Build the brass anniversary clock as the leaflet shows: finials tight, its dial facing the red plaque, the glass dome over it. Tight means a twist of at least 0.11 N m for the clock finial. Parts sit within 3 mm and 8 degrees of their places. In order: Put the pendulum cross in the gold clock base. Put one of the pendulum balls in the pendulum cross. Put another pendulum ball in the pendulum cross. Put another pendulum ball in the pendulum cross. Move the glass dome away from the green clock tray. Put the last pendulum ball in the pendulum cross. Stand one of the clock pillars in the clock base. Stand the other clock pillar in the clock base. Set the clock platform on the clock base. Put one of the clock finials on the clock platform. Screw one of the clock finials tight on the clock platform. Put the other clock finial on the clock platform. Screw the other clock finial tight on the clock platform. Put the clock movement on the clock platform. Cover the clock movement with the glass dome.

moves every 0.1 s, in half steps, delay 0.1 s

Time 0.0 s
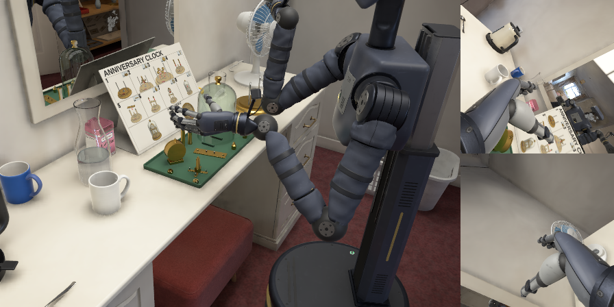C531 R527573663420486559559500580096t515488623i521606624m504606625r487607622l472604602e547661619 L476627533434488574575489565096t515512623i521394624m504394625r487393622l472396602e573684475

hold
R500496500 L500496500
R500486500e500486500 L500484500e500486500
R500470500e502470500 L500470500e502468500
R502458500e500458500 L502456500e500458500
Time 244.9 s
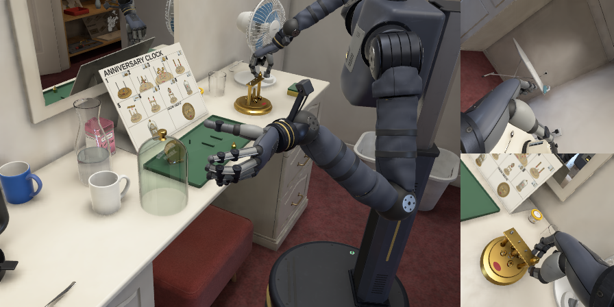C531 R539657683500600500400500505024t515527625i524567625m506567626r490540566l479539559e626560683 L494594418401488489490490599096t515512623i521394624m504394625r487393622l472396602e601647454

R500500502500476500500
R500500500500486502500
R500500498
hold
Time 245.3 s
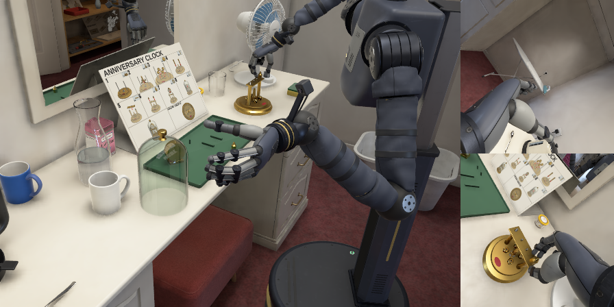C531 R539657683499600500400499494024t515527625i524567625m506567626r490540566l479539559e625559684 L494594418401488489490490599096t515512623i521394624m504394625r487393622l472396602e601647454

Rt500506500i500495500m500494500
hold
Ri500494500m500494500
Rt500505500i500494500m500494500
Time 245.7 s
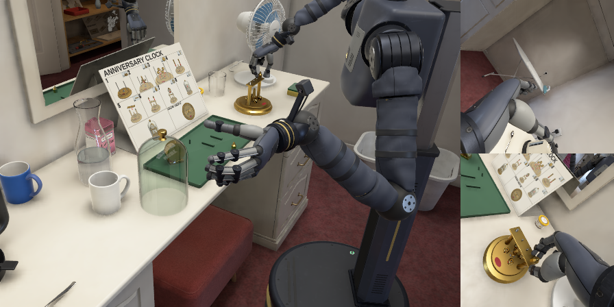C531 R539657683499600500400499494015t515532625i524562626m506562626r490540566l479539559e625559684 L494594418401488489490490599096t515512623i521394624m504394625r487393622l472396602e601647454

R500500500t500505500i500494500m500499499
Rt500505500i499494500
R502500500500504498500t500504498i499498499m500496498
R502500500500516498500t501508497i499497498m500493498r500500497l500500498e502496500
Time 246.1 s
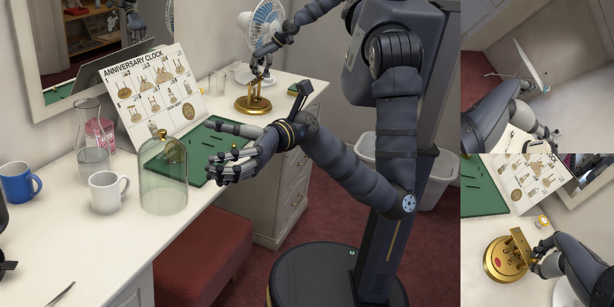C531 R539657683499600500400499494010t515535625i524558626m506561626r490540566l479539559e625559684 L494594418401488489490490599096t515512623i521394624m504394625r487393622l472396602e601647454

R500502500500526500500t501509497i499496498m500492498
R500500500500528500500t501509497i499494498m500492497r500500497l501500497
R502500500500530500500t500508497i499495498m500494497r500500497
R502500500500530500500t501509497m500493497r500500497l501501498
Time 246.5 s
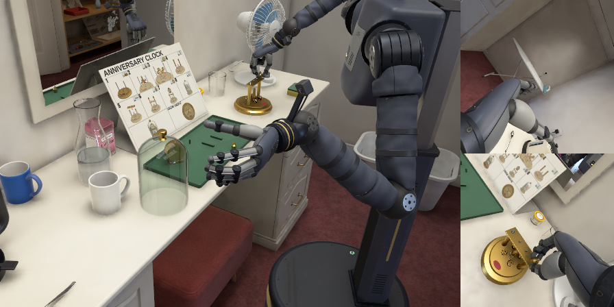C531 R538657683500600500401500512009t516535624i524558626m506560626r490540563l479539557e626561684 L494594418401488489490490599096t515512623i521394624m504394625r487393622l472396602e601647455

R500500500500530500500t501510497i498495498r500500497l500500498
R502500500500544500500t501512496i498494498m499492497r500500497l500500498
R502500500500566500500t500508498i499496499m499494498l500500498
R500500500500582500500t500508497r500501497l500501498
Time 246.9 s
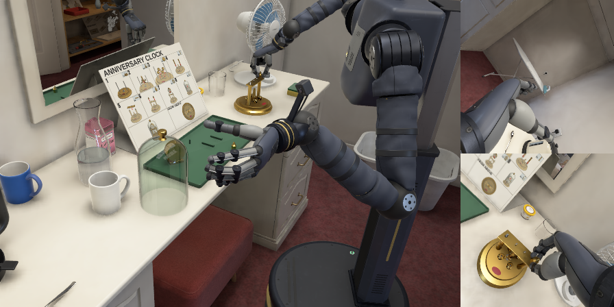C531 R538657683500600500412500548008t516536624i524559625m506560626r490540559l479540554e627565684 L494594418401488489490490599096t515512623i521394624m504394625r487393622l472396602e601647455

R500500500500590500500t500509497i499494498m500493497l500501498
R500500500500596500500t500511497m500492497
R500500500500600500500r500501499l500501499
R500500500500600498500t500511496i498494498l500501499
